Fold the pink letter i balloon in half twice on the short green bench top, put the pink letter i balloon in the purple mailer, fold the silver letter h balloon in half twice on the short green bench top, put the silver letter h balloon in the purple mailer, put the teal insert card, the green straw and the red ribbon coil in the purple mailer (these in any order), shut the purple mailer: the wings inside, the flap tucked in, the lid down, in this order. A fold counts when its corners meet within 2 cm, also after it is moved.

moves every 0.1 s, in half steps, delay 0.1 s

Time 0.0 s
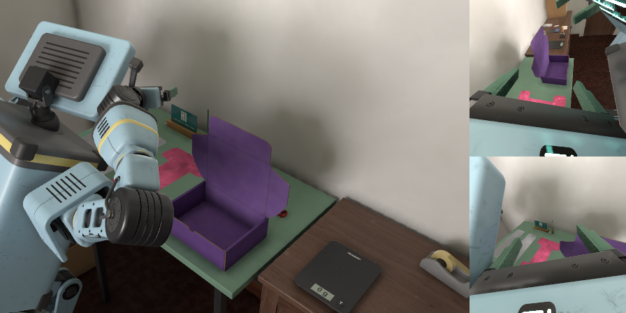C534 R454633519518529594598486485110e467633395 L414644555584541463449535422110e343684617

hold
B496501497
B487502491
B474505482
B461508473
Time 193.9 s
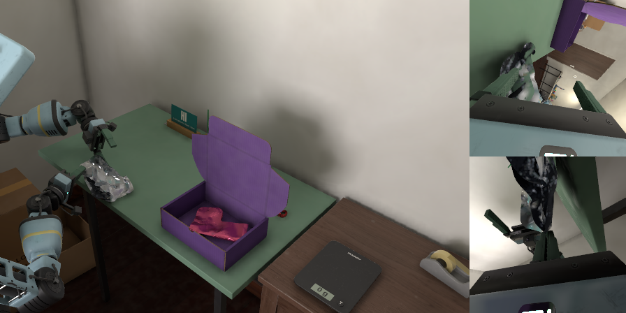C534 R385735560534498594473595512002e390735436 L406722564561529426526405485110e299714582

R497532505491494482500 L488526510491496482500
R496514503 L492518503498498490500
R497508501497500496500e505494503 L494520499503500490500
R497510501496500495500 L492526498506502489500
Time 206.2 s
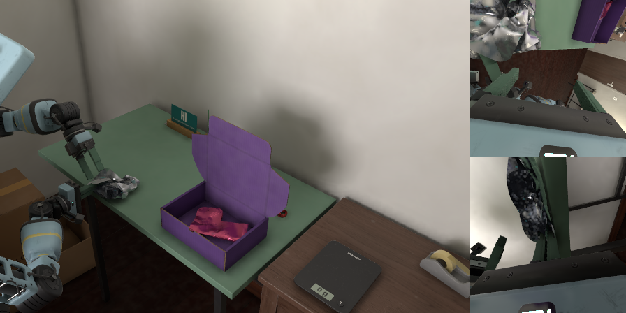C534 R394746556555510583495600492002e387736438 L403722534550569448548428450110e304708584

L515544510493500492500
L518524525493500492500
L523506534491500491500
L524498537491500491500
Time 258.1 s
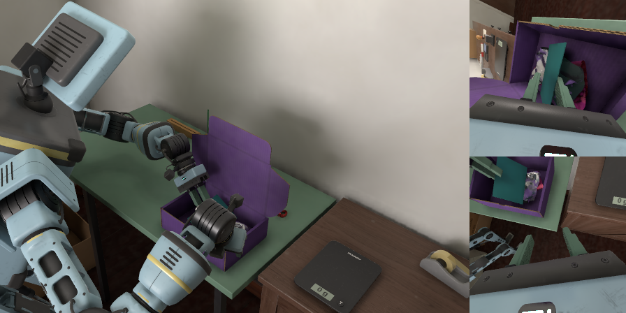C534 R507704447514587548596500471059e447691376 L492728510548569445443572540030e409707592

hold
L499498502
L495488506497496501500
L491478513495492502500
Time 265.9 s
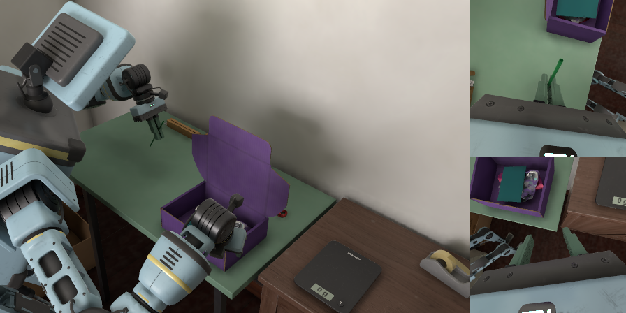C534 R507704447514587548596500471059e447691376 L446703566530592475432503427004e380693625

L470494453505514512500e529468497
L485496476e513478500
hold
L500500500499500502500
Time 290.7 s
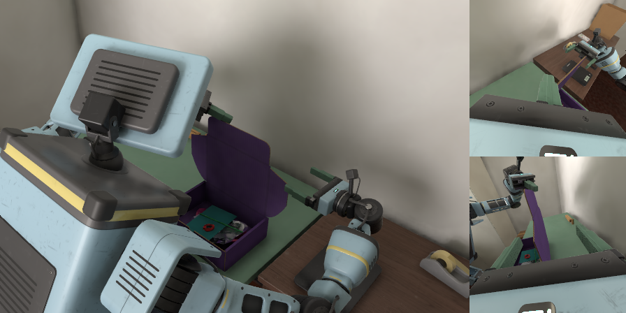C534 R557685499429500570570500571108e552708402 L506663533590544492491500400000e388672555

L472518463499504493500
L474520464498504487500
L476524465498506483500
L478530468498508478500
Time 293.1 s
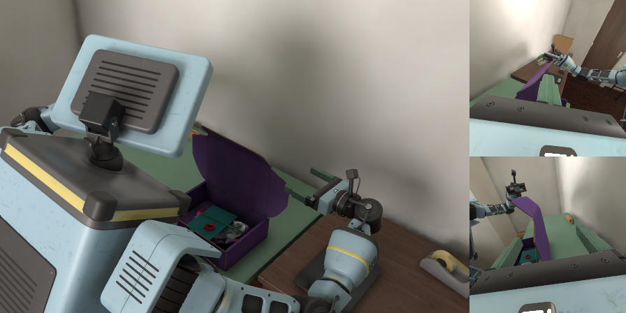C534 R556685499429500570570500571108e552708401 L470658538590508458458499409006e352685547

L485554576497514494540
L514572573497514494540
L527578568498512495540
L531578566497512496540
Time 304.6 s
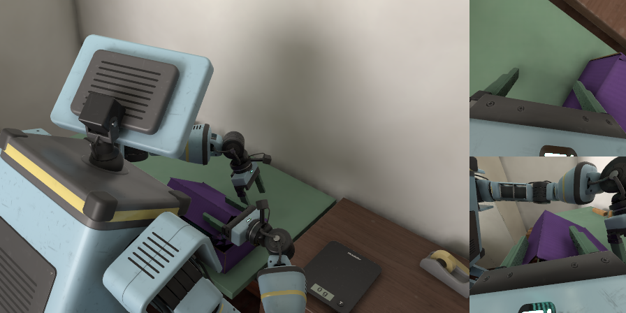C534 R499706488424500565565491576080e536728378 L532736532540591485464500407109e433688537

R501524503528500476497
R501524503528500476500
R498528499528500476497
R496532498525502477500
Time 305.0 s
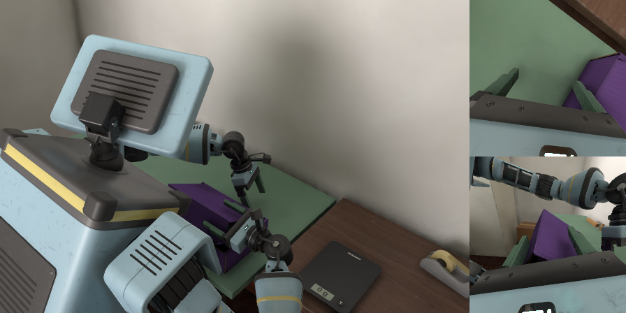C534 R499711487424500565561465571075e531732378 L532736532539591485464500407109e433688537

R496538495517502484497
R492538494
R492530494495500506500
R494518495480500517500
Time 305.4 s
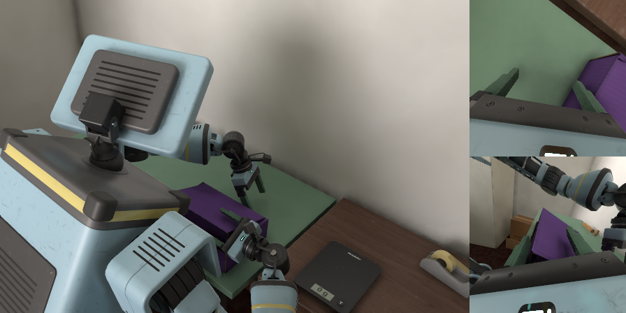C534 R497719485424500565558456568072e527734375 L532736532539591485464500407109e433688537

R495508493473502522500
R493504492473500522500
R491502491472500524497
R493502492472500524503 L500500500
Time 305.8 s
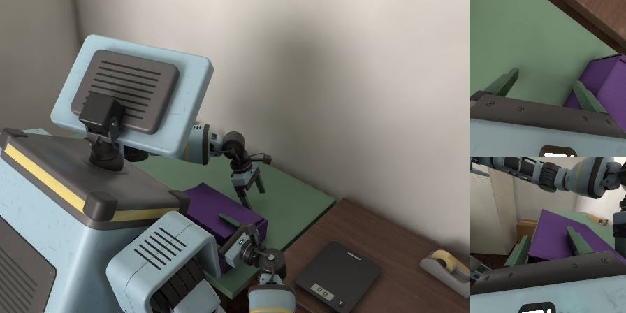C534 R496720484425500566564480574069e529733373 L532736532539591485464500407110e433688537

R493506492475500521500
R493510492477500518500
R495520493486500510500
R497528496
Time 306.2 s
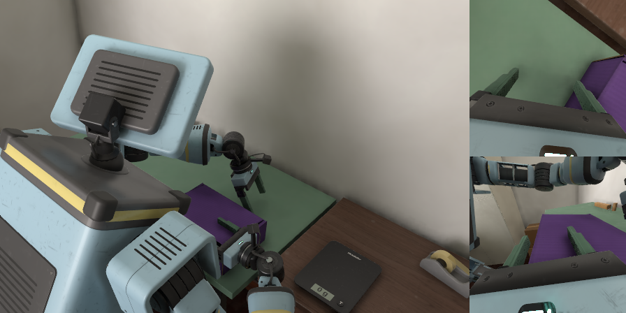C534 R495721483425500566566499575075e529732371 L532736532540591485464500407110e433688537

R499526497
R498518499
R498510499
hold
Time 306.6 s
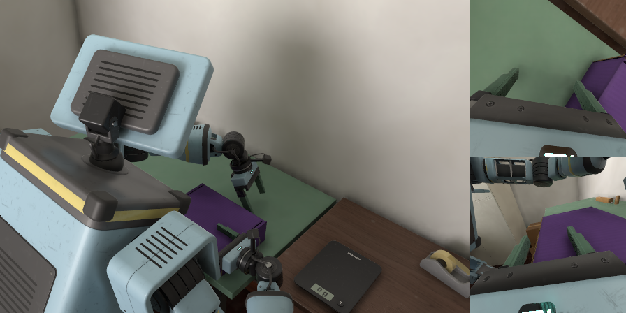C534 R494726482425500566566499575075e528733370 L532736532540591485464500407110e433688537

hold
R502488496 L507486508
R506470492 L511466517
R515448483e525474486 L501440519
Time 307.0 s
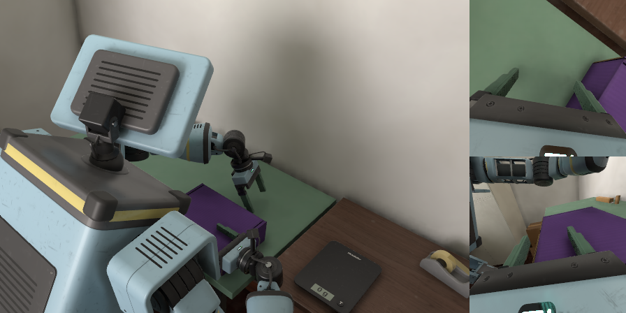C534 R495723481425501566566500575075e529732370 L534732534540591485464500407110e434686537

R526436473e531464475 L485420517
R537436456 L471408517
R543444443 L460410515
R545452440 L447420515
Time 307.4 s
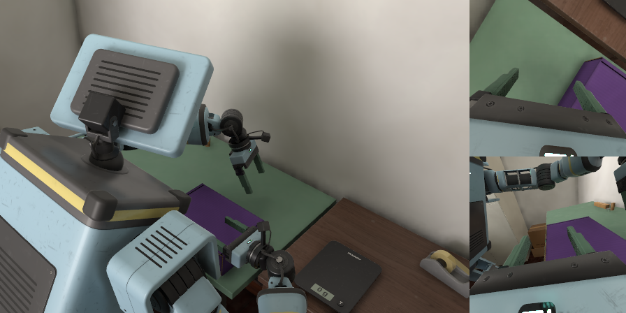C534 R502709472425501566566500575075e535723361 L528714537540591485465500406110e429677542

R541454443 L432430519
R532464456 L416450522
R521476473 L407470522
R511488488 L403484522
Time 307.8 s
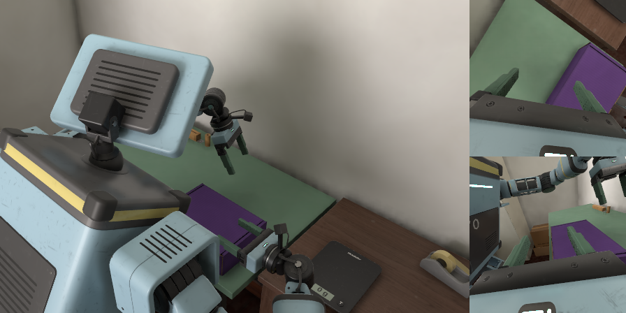C534 R510702463425501566566500575075e536716352 L510702541540591485465501406110e413673550

L401492521
R500500500 L399494520e403498522
L401494521
L403492522
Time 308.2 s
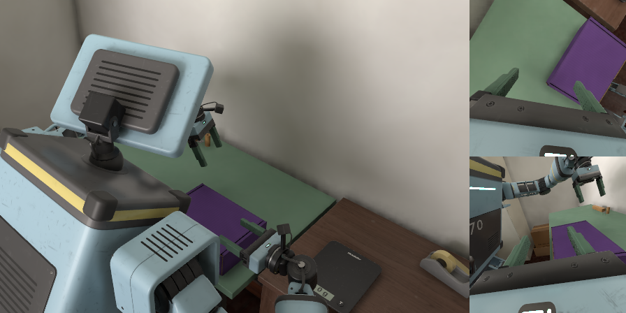C534 R510701462424500566566500576075e536715352 L489700546540591485465501406110e392673555

L408494520
L428494517
L452498509
L478500504
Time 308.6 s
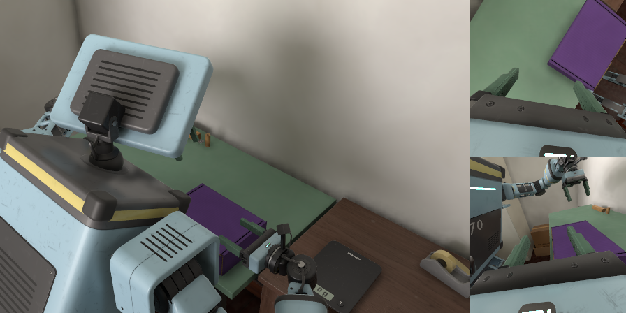C534 R510701462424500566566500576075e536715352 L472699550540591485465500406110e377674555

L493500501
hold
hold
hold
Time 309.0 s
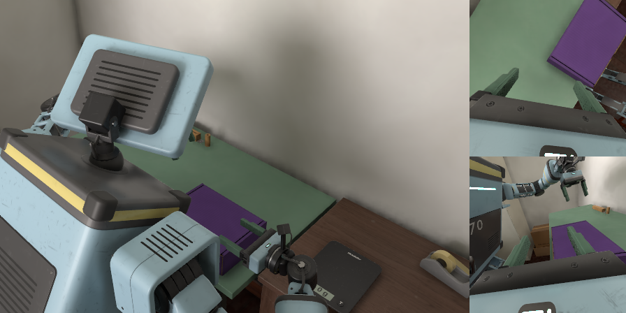C534 R510701462424500566566500576075e536715352 L472699550539591485464500407110e376674555

hold
hold
hold
hold
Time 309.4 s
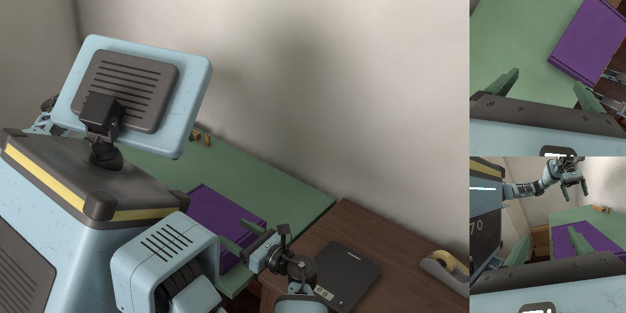C534 R510701462424500566566500576075e536715352 L472699550539591485464500407110e376674555

done
